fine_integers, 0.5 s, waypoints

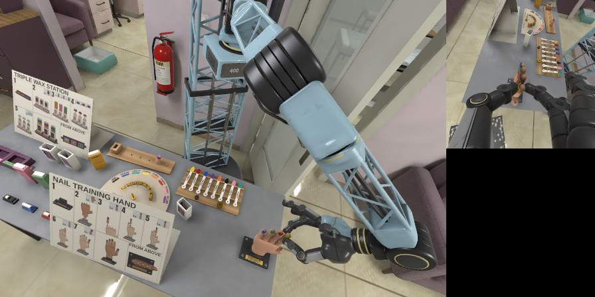R 731 -42 263, -44 -50 -74, -82 56 11, 9, tips 0 -17 175, 30 96 176, 0 16 178, -30 95 177. Base. Camera 819 -395 884, -57 33 -76, 33 93 15
73073,-4151,26289,11822,-21273,3081,925,0,-1656,17502,3034,9564,17626,0,1599,17772,-3034,9499,17652,0,0,0

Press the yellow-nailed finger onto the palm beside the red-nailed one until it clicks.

73035,-4188,25424,11828,-21269,3086,0,0,197,16601,3034,9607,17608,0,-1681,16086,-3034,9470,17665,2,-1,2
